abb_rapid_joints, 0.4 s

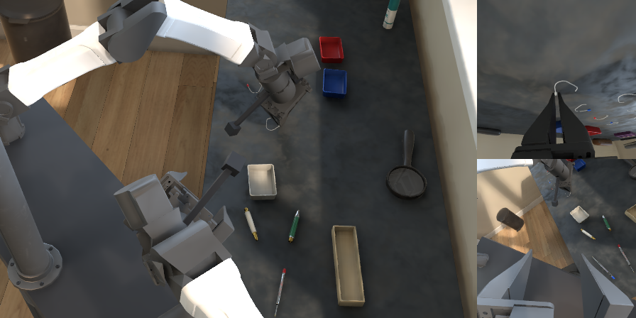R joints 85 -66 147 58 119 -113, 191 -152 263, 53 53 -66, 27 -84 -46, 75. L joints 31 63 57 35 105 28, 557 29 14, 48 0 -88, -1 100 0, 5. Camera -142 -572 1015, 43 45 -78, 75 -66 4
T_ROB_R: MoveAbsJ [85.4,-65.9,147.1,57.8,119.2,-112.7], vmax, fine, tool0;
T_ROB_R: g_MoveTo 75.0;
T_ROB_L: MoveAbsJ [30.8,62.7,57.1,35.0,104.5,28.2], vmax, fine, tool0;
T_ROB_L: g_MoveTo 5.4;

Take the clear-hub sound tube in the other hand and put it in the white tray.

T_ROB_L: MoveAbsJ [30.8,63.1,55.8,36.4,104.2,29.4], vmax, fine, tool0;
T_ROB_L: g_MoveTo 0.0;
